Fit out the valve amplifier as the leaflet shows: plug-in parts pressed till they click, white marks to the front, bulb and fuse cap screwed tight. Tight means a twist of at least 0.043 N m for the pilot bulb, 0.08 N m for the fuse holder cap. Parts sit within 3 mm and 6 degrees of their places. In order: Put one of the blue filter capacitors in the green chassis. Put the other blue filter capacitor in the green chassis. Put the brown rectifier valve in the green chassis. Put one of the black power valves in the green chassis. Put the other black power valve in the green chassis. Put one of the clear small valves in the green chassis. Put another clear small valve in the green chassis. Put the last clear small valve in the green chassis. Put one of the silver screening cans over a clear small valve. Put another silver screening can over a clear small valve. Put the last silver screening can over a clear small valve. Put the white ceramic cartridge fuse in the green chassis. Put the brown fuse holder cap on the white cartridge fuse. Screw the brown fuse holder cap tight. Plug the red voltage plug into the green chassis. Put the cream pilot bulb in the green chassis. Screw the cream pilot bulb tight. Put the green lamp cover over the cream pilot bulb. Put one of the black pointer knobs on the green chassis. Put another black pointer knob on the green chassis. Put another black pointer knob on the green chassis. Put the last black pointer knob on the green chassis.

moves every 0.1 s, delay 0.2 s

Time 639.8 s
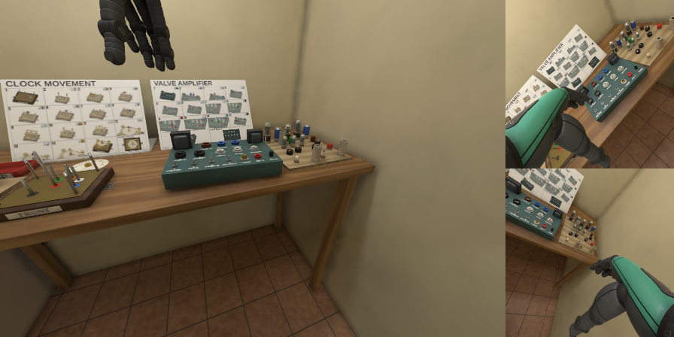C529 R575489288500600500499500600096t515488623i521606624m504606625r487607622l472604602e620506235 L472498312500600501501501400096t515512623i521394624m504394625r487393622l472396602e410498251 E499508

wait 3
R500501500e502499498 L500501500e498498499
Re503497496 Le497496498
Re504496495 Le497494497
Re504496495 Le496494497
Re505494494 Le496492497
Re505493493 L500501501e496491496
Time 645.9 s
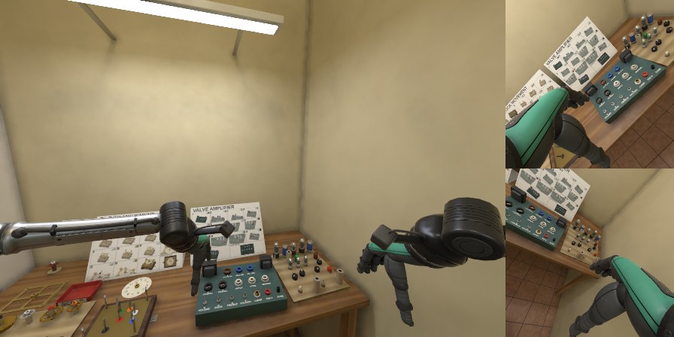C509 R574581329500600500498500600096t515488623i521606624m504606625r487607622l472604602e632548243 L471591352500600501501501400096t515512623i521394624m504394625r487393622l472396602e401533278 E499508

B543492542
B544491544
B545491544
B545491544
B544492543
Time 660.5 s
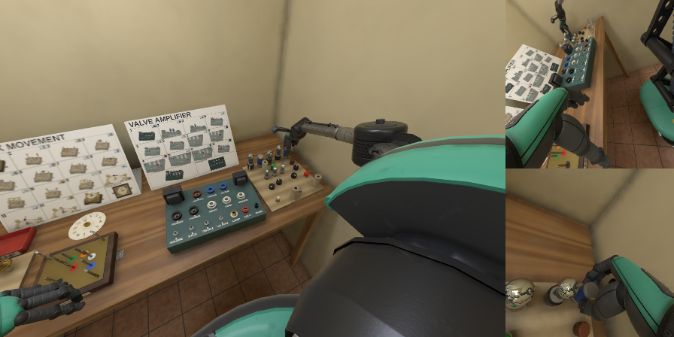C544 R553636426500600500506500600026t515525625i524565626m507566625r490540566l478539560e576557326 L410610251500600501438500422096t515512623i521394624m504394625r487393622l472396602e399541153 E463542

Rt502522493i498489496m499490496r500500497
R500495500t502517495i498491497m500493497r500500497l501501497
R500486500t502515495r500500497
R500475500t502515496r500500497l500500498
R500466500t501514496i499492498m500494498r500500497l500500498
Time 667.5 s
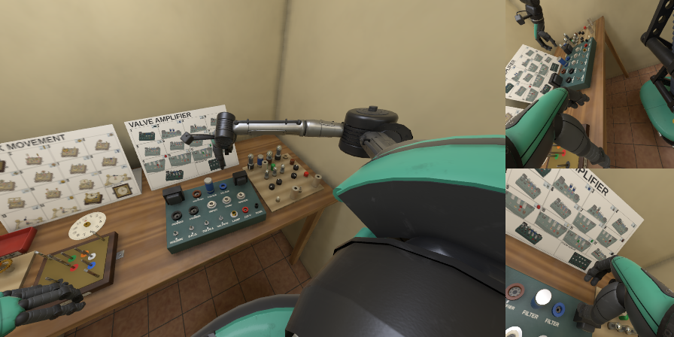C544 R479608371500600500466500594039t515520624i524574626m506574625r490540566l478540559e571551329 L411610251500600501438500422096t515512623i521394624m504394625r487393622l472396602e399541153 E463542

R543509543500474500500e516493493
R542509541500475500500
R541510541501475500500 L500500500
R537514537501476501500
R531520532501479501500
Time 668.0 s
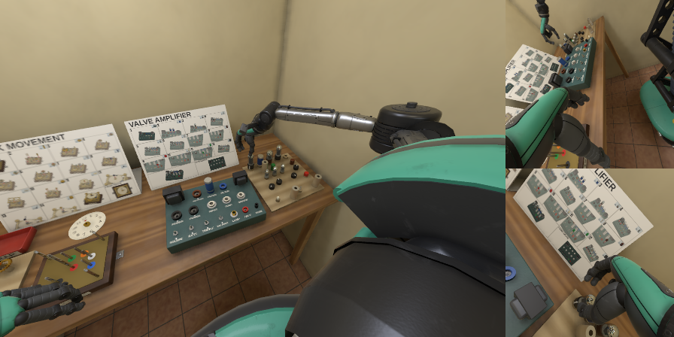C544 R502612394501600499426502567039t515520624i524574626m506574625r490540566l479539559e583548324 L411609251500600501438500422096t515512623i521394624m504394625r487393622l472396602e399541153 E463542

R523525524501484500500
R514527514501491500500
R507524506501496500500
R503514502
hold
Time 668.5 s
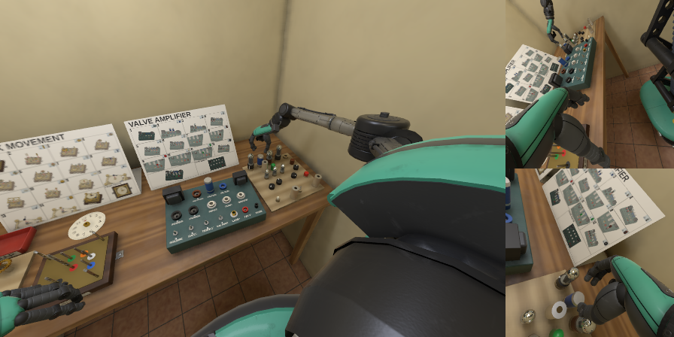C544 R517623408501600500409501541039t515520624i524574626m506574625r490540566l479539559e574555327 L411609251500600501438500422096t515512623i521394624m504394625r487393622l472396602e399541153 E463542

hold
R501504499500500499500
R502508500
R501513500
R500516500
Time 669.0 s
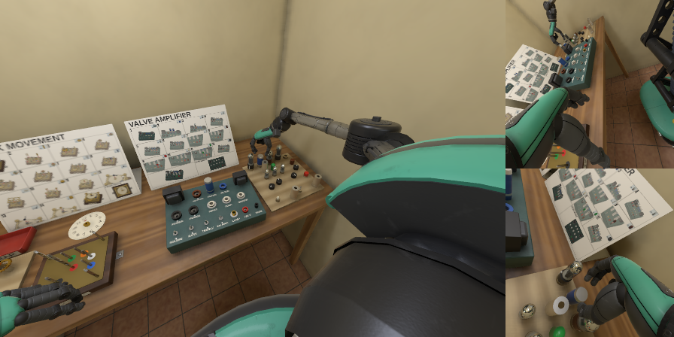C544 R518627408501600500408501540039t515520624i524574626m506574625r490540566l479539559e572557327 L411609251500600501438500422096t515512623i521394624m504394625r487393622l472396602e399541153 E463542

R500518500
R500517500
R500510501
R500504500
hold
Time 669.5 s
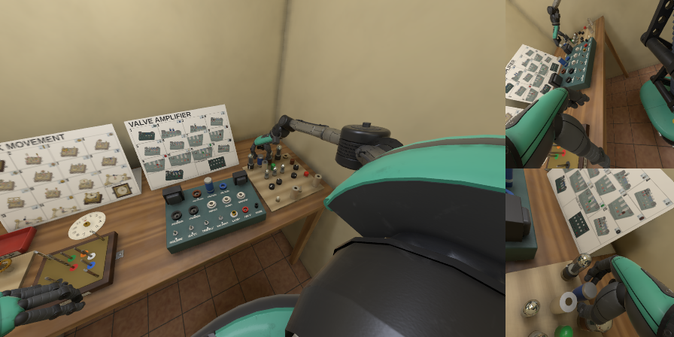C544 R518635408502600500408501539039t515520624i524574626m506574625r490540566l479539559e568561327 L411609251500600501438500422096t515512623i521394624m504394625r487393622l472396602e399541153 E463542

hold
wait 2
Rt500505500i500494500m500495500
Rt500511500m500489500
Ri500494500m500493500
Rt500504500i500494500m500495500
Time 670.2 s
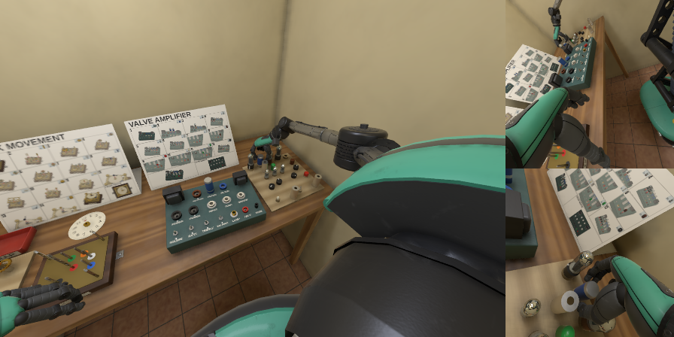C544 R518636408502600500408501539037t515521624i524572626m506573625r490540566l479539559e568561327 L411609251500600501438500422096t515512623i521394624m504394625r487393622l472396602e399541153 E463542

Rt500504499i499496499m500497499
Rt501517494i499491497m500491496r500500497l500500498
Rt502521493i499491497m500490496
Rt502519494r500500497l501500497
R500495500t502521494i498489497m499489496r500500497
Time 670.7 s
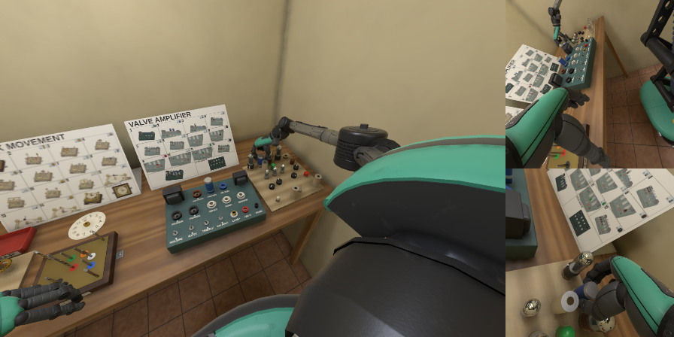C544 R518636408502600500408501539023t515527624i524566625m506565625r490540565l479540559e568561327 L411609251500600501438500422096t515512623i521394624m504394625r487393622l472396602e399541153 E463542

R500487500l501501498
R500477500r500500497l500500498e510486501
R500468500500501500500t502519494i499490497m500490496l500500498
R498458498500502500500t502518494m500491496r499500497l500500498
R494452493500503500500t502518495i499491498m500491497l500501498
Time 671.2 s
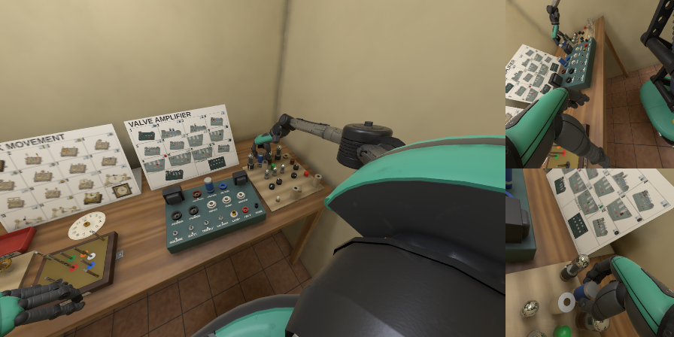C544 R518632408502600500408501539022t515528624i524566625m506565625r491540561l479540555e570559327 L411609251500600501438500422096t515512623i521394624m504394625r487393622l472396602e399541153 E463542

R485452482500503500500r500501498l500501498
R474460469499504500500t502521493i498490497m500490496
R464473458499504500500t502522493i498489497m500489496r500501499l500501499
R459486451499504500500r499501499l500501499
R456495449499504500500
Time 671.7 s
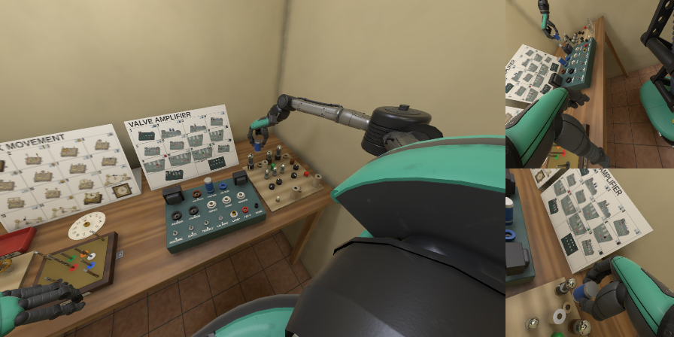C544 R512610402502600501410501545022t515528624i524566626m506565625r490541557l478541552e581549325 L411610251500600501438500422096t515512623i521394624m504394625r487393622l472396602e399541153 E463542

R456498449499504500500t503521494r500502499e499497501
R457502450500504501500t502520494e495498503
R459506452500504501500i498490497m499490496e490502505
R466515459499504500500t502519494e486507506
R474524469499503500500t502518494i499491497e485510506
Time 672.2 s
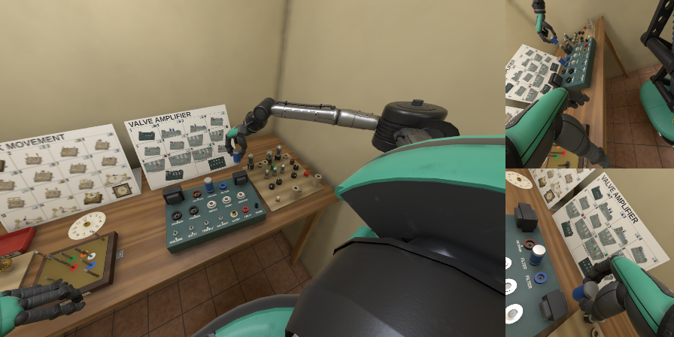C544 R490606376502600501414501551022t515528624i524566626m507565625r490543556l478542551e583546324 L411610251500600501438500422096t515512623i521394624m504394625r487393622l472396602e399541153 E463542

R484528481m500491496
R492527490t502513496i499493498m500494497
R497520496t502515496m500493497
Rt502517495i499492498m500492497
Rt502518495i499491498
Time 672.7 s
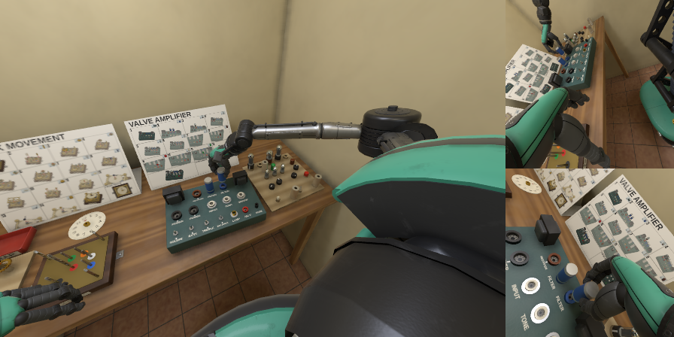C544 R478617362501600500416501554023t515528624i524566625m506565625r490543556l478542551e577551327 L411609251500600501438500422096t515512623i521394624m504394625r487393622l472396602e399541153 E463542

R500499500500501500500m500491497
hold
hold
hold
R501502501500500501500t501516495m499492497
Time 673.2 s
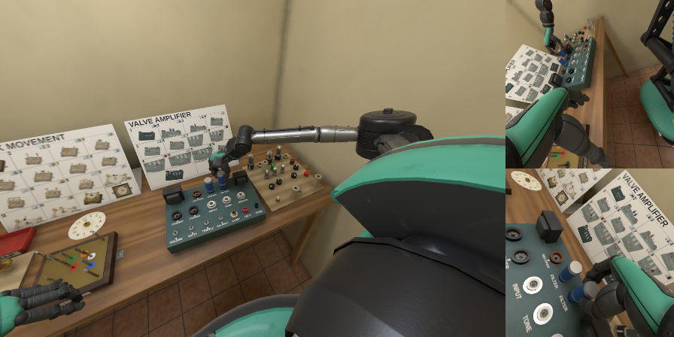C544 R477620362501600500417501555022t515528624i524566626m506565625r490543556l478542551e577552327 L411609251500600501438500422096t515512623i521394624m504394625r487393622l472396602e399541153 E463542

R501505502i498492497
R501507501i498492498
R500508500t502516496
R500510500t502517495i499491498
R500512500m500491497
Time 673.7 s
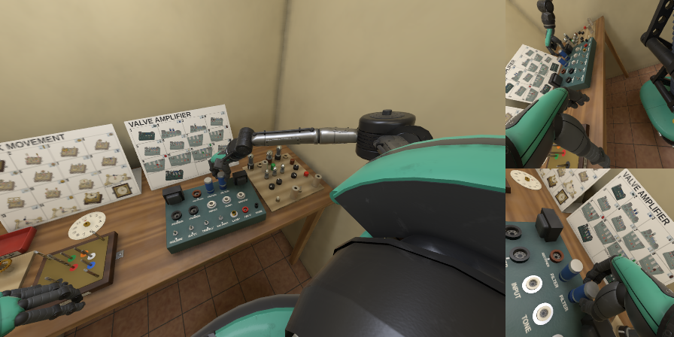C544 R478622362501600500417500555023t515528624i524566626m506565625r490543556l478542551e577553327 L411609251500600501438500422096t515512623i521394624m504394625r487393622l472396602e399541153 E463542

R501513500500500500500t502520494i499490497m500490496
R501514500500500500500t503522493i498488497m500489496
Rt503526491i498487496m500488495
Rt503527490
hold
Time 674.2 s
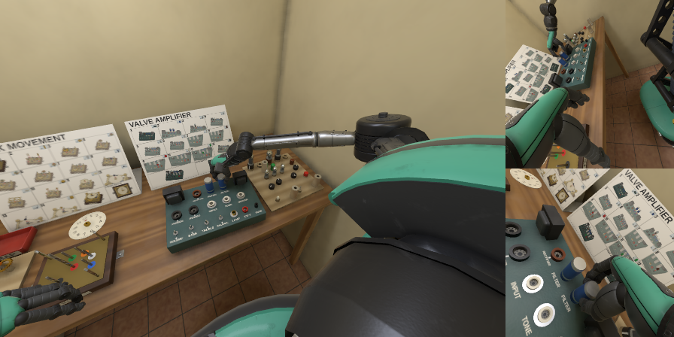C543 R477625363499600501416499555022t515528624i524565625m506564625r490543556l478542551e576554327 L410609251500600501438500422096t515512623i521394624m504394625r487393622l472396602e399541153 E463542

hold
R501503500
R501498500t503526491m500489496
R501498500t503524492i498488496
Rt502521494i498490497m500491497
Rt501515496i499493498m500493498
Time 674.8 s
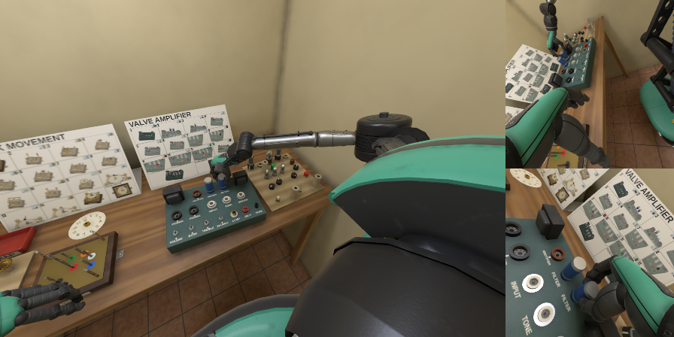C544 R478625362500600500417500555022t515528624i524565625m506565625r490543556l478542551e576554326 L411610251500600501438500422096t515512623i521394624m504394625r487393622l472396602e399541153 E463542

Rm499494498
Rt501511497i499494498m500495498
R500500500t500504499i499498499m500498499
Rt500499500i499500500m501500500
Rt500499500i500501500m500501500
Rt500499500i500502500m500502500
Rt500498500i500502500m500502500
Rt500494500i500505500m500506500r500499501l500499501
R500500500t500495500i500504500m500505500r500499502l500500503
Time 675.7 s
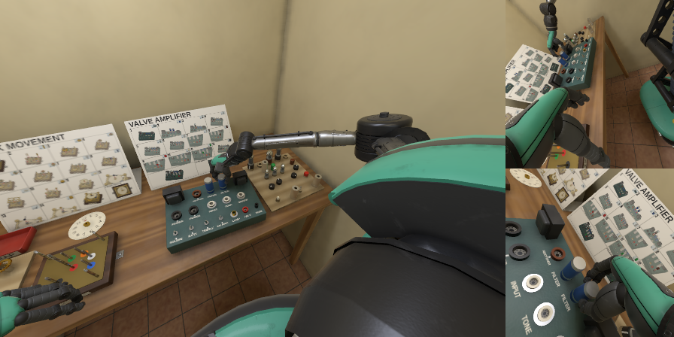C544 R478625362500600501417500555027t515526624i524568625m507567625r490543556l478542551e576554326 L411609251500600501438500422096t515512623i521394624m504394625r487393622l472396602e399541153 E463542

Rt500497500i500502500m500503500r500498506l500499504
R500498500t500498500i500502500m500502500r500499504l501497504
R501490503t500498500i500502500m500502500r500497504l501498504
R503482508501499500500i500502500m500502500r500498503l501499504
R508480519501497499500r500499503
